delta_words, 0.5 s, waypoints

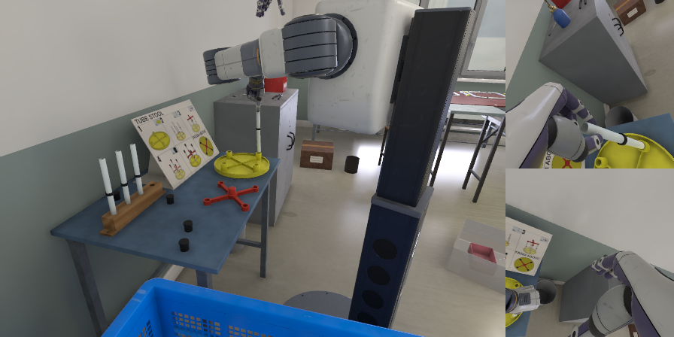R 69 -100 1303, 0 100 0, -78 0 63, 96, tips 15 -12 123, 21 106 124, 4 106 125, -13 107 122, -28 104 102. L 25 274 1277, -4 100 2, 1 2 -100, 5, tips 16 -31 124, 16 -57 126, 7 -45 66, -10 -42 59, -22 -41 53. Base. Camera 1273, 0 41 91, 100 -1 0

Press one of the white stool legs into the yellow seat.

R up 1 L down 4 away 4 close 5t500492498i501507498m500500500r501501501l500500500 B499500500
